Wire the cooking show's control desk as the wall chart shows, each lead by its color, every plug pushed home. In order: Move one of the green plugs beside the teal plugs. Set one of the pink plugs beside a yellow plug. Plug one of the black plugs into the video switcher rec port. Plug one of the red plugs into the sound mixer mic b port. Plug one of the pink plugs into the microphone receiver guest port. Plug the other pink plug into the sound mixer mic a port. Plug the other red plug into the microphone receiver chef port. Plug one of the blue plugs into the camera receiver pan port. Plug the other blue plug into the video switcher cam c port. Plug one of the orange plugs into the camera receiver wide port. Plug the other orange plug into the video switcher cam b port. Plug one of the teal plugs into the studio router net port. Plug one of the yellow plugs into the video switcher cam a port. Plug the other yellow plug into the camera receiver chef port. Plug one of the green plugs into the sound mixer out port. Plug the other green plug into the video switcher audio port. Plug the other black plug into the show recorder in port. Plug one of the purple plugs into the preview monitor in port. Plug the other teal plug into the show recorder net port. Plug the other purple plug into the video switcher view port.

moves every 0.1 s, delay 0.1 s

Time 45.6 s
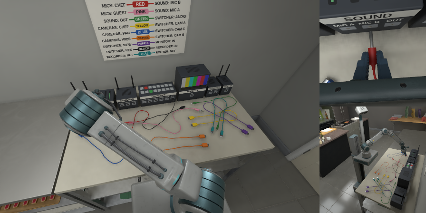C548 R410673391491590542598500520013e455569307

R499501504
R499501504
R499500505
R499500505
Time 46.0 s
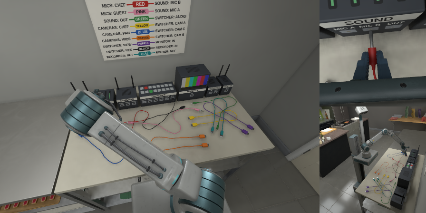C548 R409673392492590542598500519013e454570308

R499500506
R499500508
R499500509
R499500508
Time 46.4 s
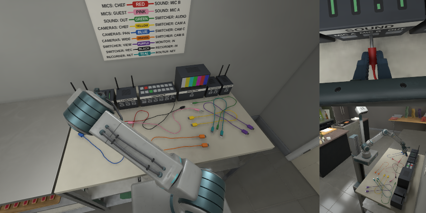C548 R409673395492590542598500519013e454572310

R499499510
R498500511
R498500510
R498500512
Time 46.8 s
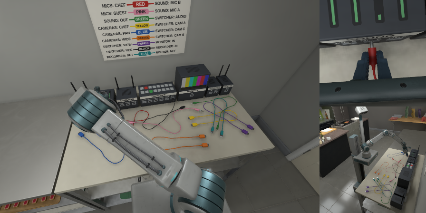C548 R408673398492591541598500519013e455573313

R497500515
R497500514
R498500511
R498500508
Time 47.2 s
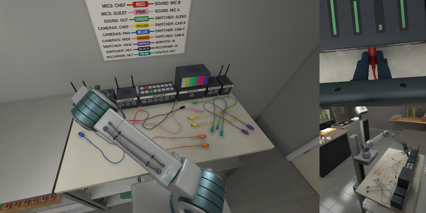C548 R408673401492591541598500519013e455575315

R499500504
R500500499
R500500498
hold
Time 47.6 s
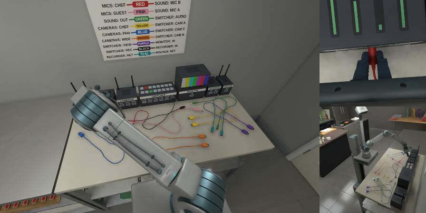C548 R408673400492591541598500519013e455574314

hold
R501500499500500500514
R501500499500500500511
hold
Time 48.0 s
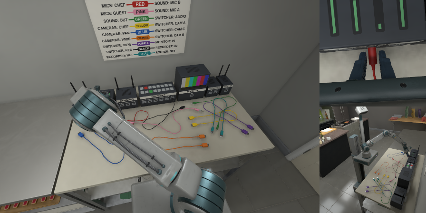C548 R408674400491590542598500519027e455574313

hold
R500495498
R501487494
R506481491500497500500
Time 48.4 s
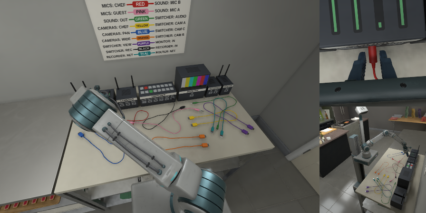C548 R408672399491590542598500519024e455573313

R514479490500491500500
R522478490500485500505
R527480490499481500500
R530485489499477499500
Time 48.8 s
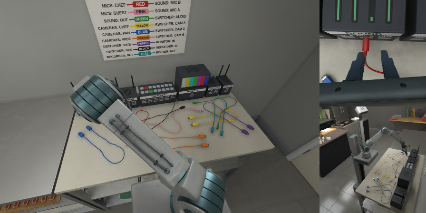C548 R415663395485590540594500535029e462561312

R533489489499475499500
R536493487499474500503
R538497486499473500500
R539500486499472500500
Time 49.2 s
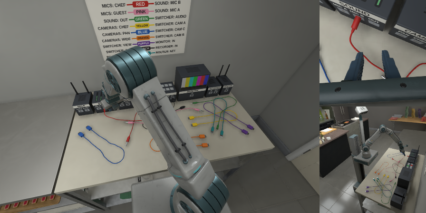C548 R430659390472590532574500567032e484547320

R539502486499472500500
R539504486499473500500
R538506486499473500500
R533509488499473501500
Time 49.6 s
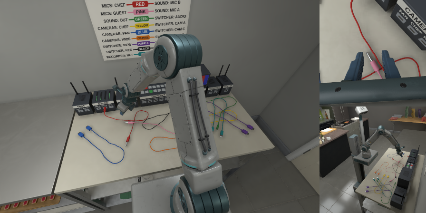C548 R446660384462591518541499591032e510542330

R526513491499476501500
R516516494499480500500
R503518497499485500500
R497515499499492500500
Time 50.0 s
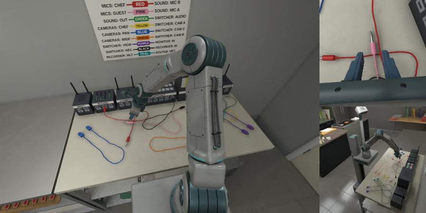C548 R456665380458591504508499600032e529548339

hold
R500501500500499500500
hold
hold
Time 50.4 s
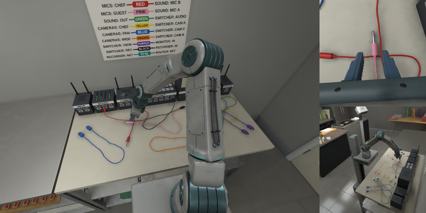C548 R455668380458591501503500600032e530552343

R493506500500500500491
R485512499
R477520498
R475525498
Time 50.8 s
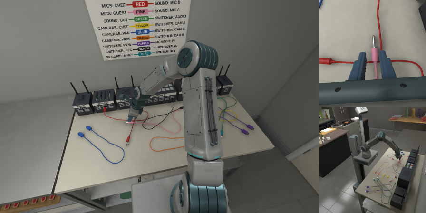C548 R451672380457590501503500600023e527554345

R481524498
R491520499
R497513500
R500506500
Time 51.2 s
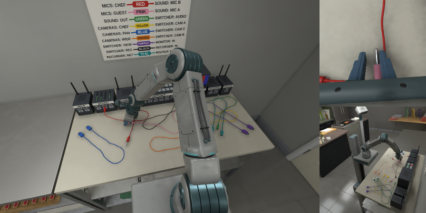C548 R444681379458591501503500600023e519561349

R500502502
R501500504
R505500503
R510500501
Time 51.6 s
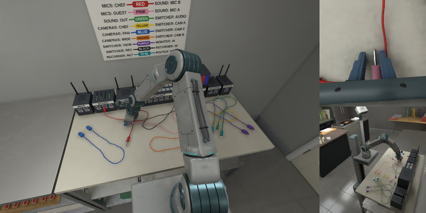C548 R444682380458591501503500600023e518562350

R512500500500499500500
R512500499
R512500499
R511500500
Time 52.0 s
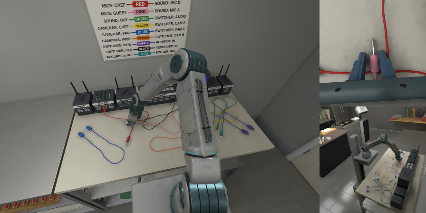C548 R449682380458591501502500600023e522562350

R507500500
hold
hold
R500500500500500500477
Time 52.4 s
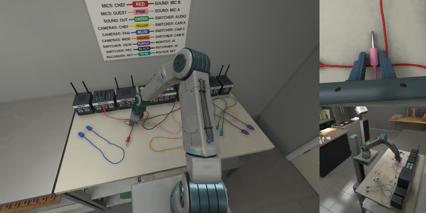C548 R452682380458591501502500600023e525561350

R500500500
hold
hold
R500499500
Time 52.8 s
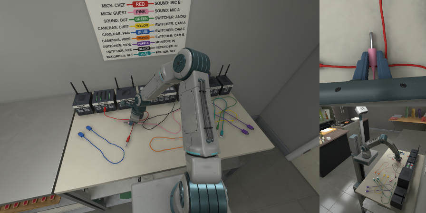C548 R452682380458591501502500600014e525561350

R500494500
R500487500
R500479500
R500475500
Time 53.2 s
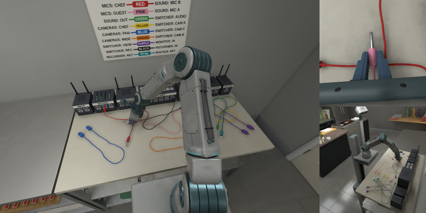C548 R451679380458591501502500600014e525560349

R501478500
R500484500
R500491500
hold
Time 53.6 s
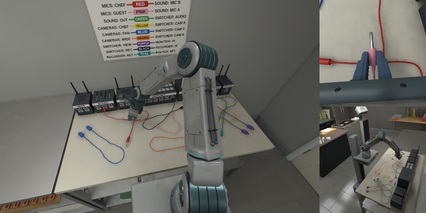C548 R451670380458591501502500600014e527554345

hold
hold
R491494499500505500500
R481487497500511500500
R469480494501518500500
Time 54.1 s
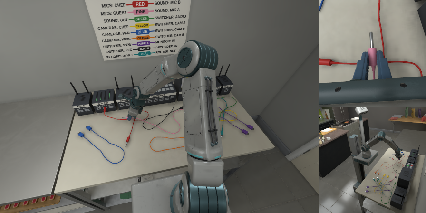C548 R450669380457590502505500600014e525553344

R459477492501523500500
R452482491500526499500
R449490491500527500500e438492464
R448496492501527500500e439500466
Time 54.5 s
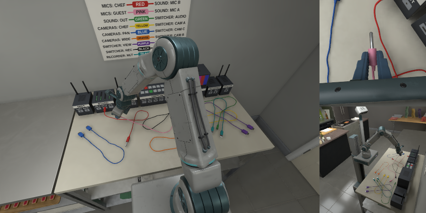C548 R434661377461591515536500593014e505544331

R449500491501527500500e439507464
R447503491501528500500e438515462
R445506491501529500500e436523460
R444508495501529500500e436533461
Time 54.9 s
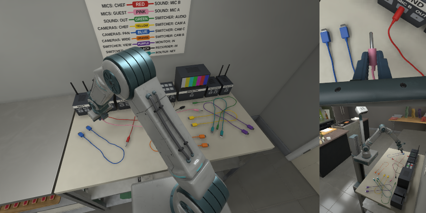C548 R411660373470591530570500571014e480547316

R444512501501530500500e440546468
R451518511501527500500
R467523526501521500500
R483523534501514500500
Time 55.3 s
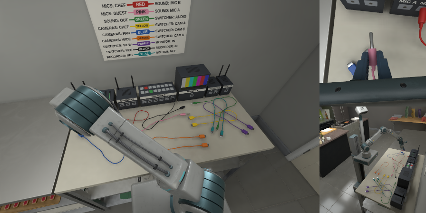C548 R388666373485590540594500535014e455566304

R493518530501508501500
R497512519500504501500
R500505508500502500500
hold
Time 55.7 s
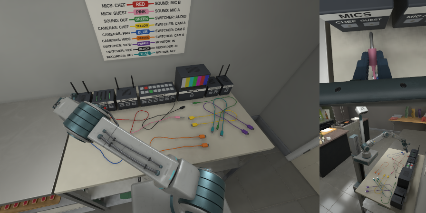C548 R382673384491590542598500521014e449582310

hold
R500499503
R500499506500501500500
R500500506
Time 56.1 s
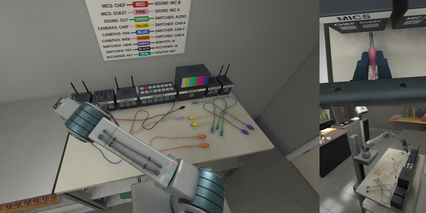C548 R382673385491590543598500520014e449583310

R500500505
R500500505
R499500506
R499500506
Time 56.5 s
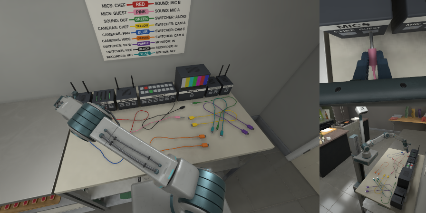C548 R382673387492590543598500519014e449585312

R499500508
R499500509
R499500509
R499500510
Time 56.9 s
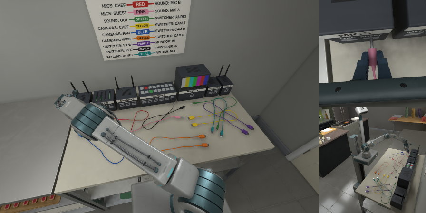C548 R381673390492590542598500519014e449588314

R498500510
R498500510
R498500512
R498500514
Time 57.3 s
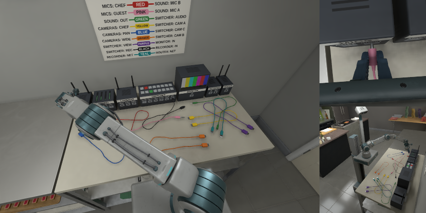C548 R380673393493591542598499519014e449591317

R498500513
R499500510
R499500509
R500500504
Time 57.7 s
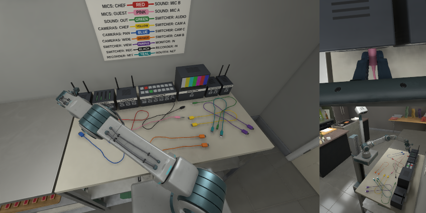C548 R380673396493591541598499519014e450594320

R500500500
R501500499
R501500499
R501500500
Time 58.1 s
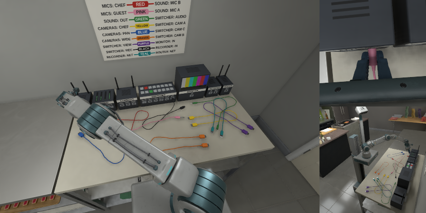C548 R380673394491590542598500520014e450592318

hold
R501500500500500500515
R501500499500500500510
hold
R499499499
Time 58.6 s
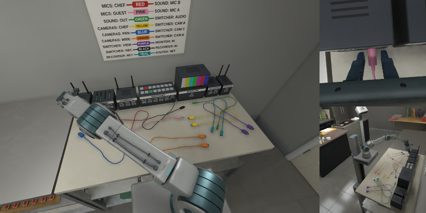C548 R380674394491590542598500520027e450591318

R499498499
R501491496
R505482493500502500504
R516475493500506500500
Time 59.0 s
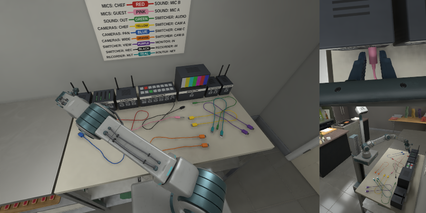C548 R380672393491590542598500520024e450590316

R529474496500510500503
R543476499500515500500
R553480499500518500500
R560487500500520500500
